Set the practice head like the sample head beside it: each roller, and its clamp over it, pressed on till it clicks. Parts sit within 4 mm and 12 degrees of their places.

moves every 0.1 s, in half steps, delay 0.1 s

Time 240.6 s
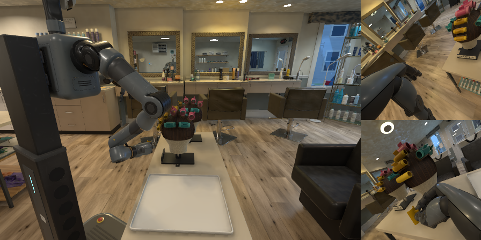C518 R450611486506530595600493496000t517538623i524555624m506550625r486543556e476538414 L400560565500600500449500414096t517513622i529394623m506393625r482393621e301537536

R479474539519522525500e487522513
R482472539518522527500
R487474535517522525500
R489474531517522525500
R490476530517522525500
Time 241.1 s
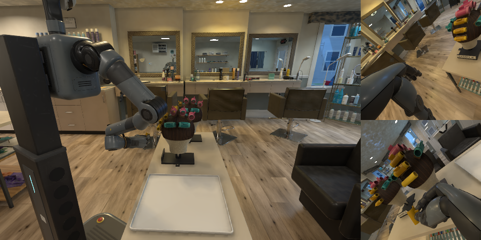C518 R446604495519518596596517478000t517538623i524555624m506550625r486543556e472542416 L400560565500600500449500414096t517513622i529394623m506393625r482393621e301537536

R493474528518522524500
R494476525518522524500e475518494
R497478522517522525500e470520487
R499476521517524525500e470520487
R499476518518524524500e465524484
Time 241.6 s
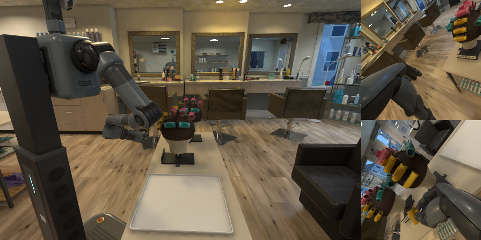C518 R445597502536509593582544464000t517538623i524555624m506550625r486543556e466547416 L400560565500600500449500414096t517513622i529394623m506393625r482393621e301537536

R501480514518524524500e460524480
R503480513518524524500e455524477
R504480512518524524500e459520486
R504482509517524522500e457520487
R505484506517524522500e452520486
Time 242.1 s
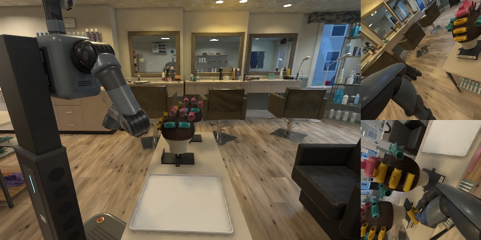C518 R447591505556505583559568456000t517538623i524555624m506550625r486543556e455554411 L400560565500600500449500414096t517513622i529394623m506393625r482393621e301537536

R505486504519526521500e454518490
R504486502519526521500e446518488
R504486499517526522500e447516490
R505488496516526521500e459512496
R506490495517526519500e451512495
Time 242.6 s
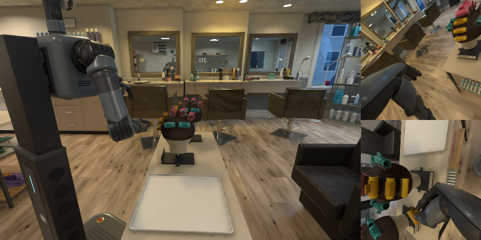C518 R449587505573507568531585458000t517538623i524555624m506550625r486543556e442559407 L400560565500600500449500414096t517513622i529394623m506393625r482393621e301537536

R507492492517528519500e439510489
R506492491517528519500
R503494488517526519500
R505496486517526519500
R505498484517528519500e452502494
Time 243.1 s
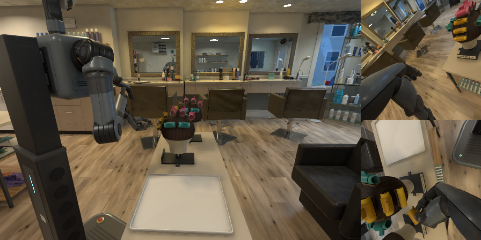C518 R451586502588514546501595469000t517538623i524555624m506550625r486543556e427561406 L400560565500600500449500414096t517513622i529394623m506393625r482393621e301537536

R505498481517528519500
R505500476517528519500
R506500475516528518500
R515504476514524515500i499492497m500489494
R523506480510520510500
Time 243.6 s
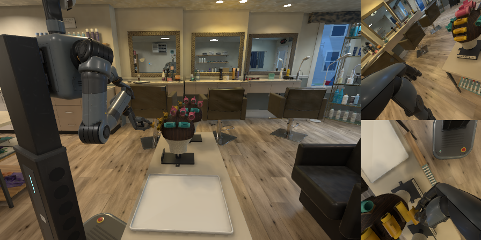C518 R453586495594524525478597487000t517538623i524555624m506550625r486543556e417560403 L400560565500600500449500414096t517513622i529394623m506393625r482393621e301537536

R516504488506512505500
hold
R502500499
hold
R500500500497500500500
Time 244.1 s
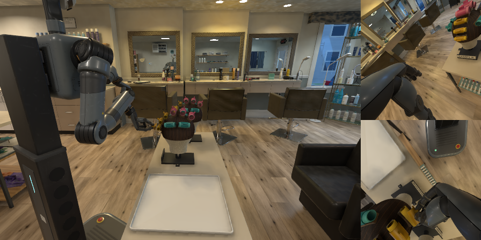C518 R456587493594526521476597491000t517538623i524555624m506550625r486543556e415560402 L400560565500600500449500414096t517513622i529394623m506393625r482393621e301537536

R498504501487498493500
R500508503477498487500
R507506502480500487500e518508524
R514504502488500494500
R520504500495500496500
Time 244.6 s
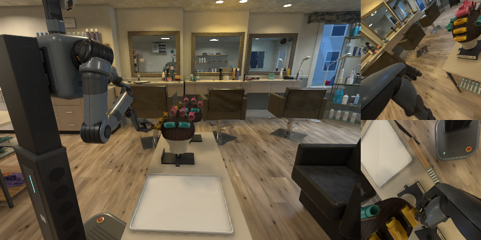C518 R457588493596521518483596478000t517538623i524555624m506550625r486543556e418562406 L400560565500600500449500414096t517513622i529394623m506393625r482393621e301537536

R520504497
R520502497
R522502496
R529502495499502498500
R536502495
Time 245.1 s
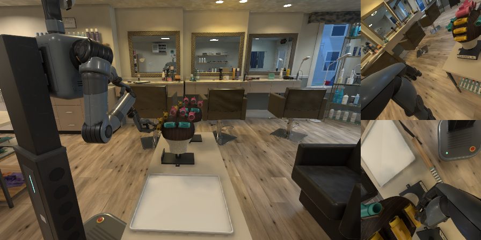C518 R460589493596520519484596477000t517538623i524555624m506550624r486543556e419562407 L399560565500600500449500414096t517513622i529394623m506393625r482393621e301537536

R536502495500502497500m500491495 L509500498
L513500497
R523502497
R510500500500500500500
R502500499
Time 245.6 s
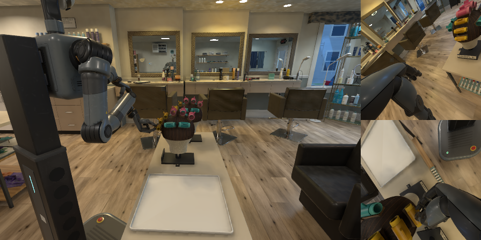C518 R460588493596520518484596477000t517538623i524555624m506550624r486543556e419562407 L400560565500600500449500414096t517513622i529394623m506393625r482393621e301537536

R496500501
R496500501500500500500
R496500501 L496500501
hold
L497500500
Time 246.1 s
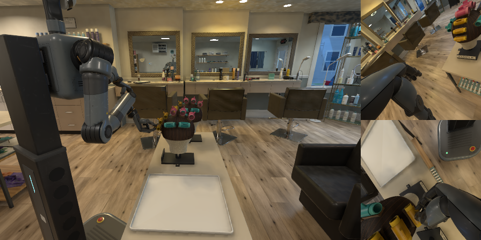C518 R460588493596520518484596477000t517537623i524555624m506550624r486543556e418562407 L401560565500600500448500414096t517513622i529394623m506393625r482393621e301537537

R496500501t501514495i500494498m500493496
Rt500505499i500498500m500498499
Rt500499500i500501500m500501500
R478498501t500499500i500501500m500501500e502500499
R460494500501500502500t500499500i500502500m500502500e493500500
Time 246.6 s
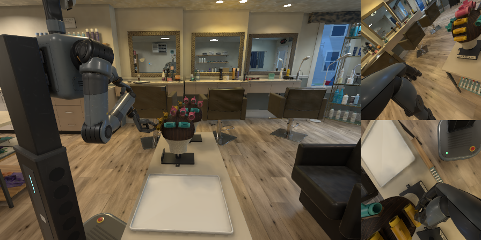C518 R459588493596520518484596477002t517535624i524556624m506552625r486543556e418562407 L400560565500600500449500414096t517513622i529394623m506393625r482393621e301537536

R447486493502504506500t500498500i500503500m500503500e479500499 L500500500
R443480485506508511500t500492500i501508500m500512500r500498504e469498496
R454480480506510511500t500487500i501514500m500517500r500499505e473496491
R467484480504510509500t500483500i502517500m500520500r500499505
R482490486t500487500i501514500m500515500r500499506
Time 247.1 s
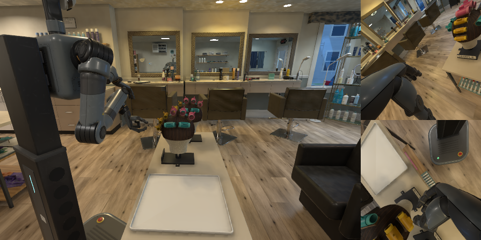C518 R446585490595527514476595481023t517526624i525567624m506565625r487541560e413561406 L400560565500600500449500414096t517513622i529394623m506393625r482393621e301537536

Rm500509500r500499505 L502500499
hold
Rr500500502
hold
hold
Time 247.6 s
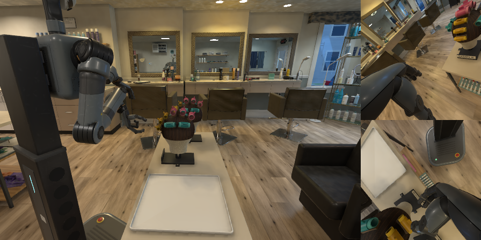C518 R445584489595528512474595482045t517516624i526578624m506577625r487540566e411561405 L400560565500600500449500414096t517513622i529394623m506393625r482393621e301537536

hold
hold
hold
hold
hold
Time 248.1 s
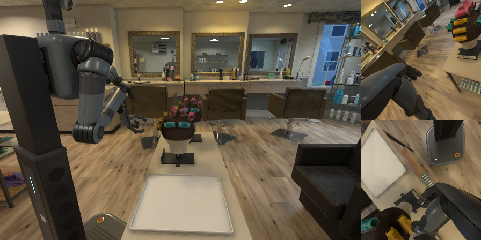C518 R445584488595528512474595482045t517516624i526578624m506577625r487540567e411561405 L401560565500600500449500414096t517513622i529394623m506393625r482393621e301537536

done
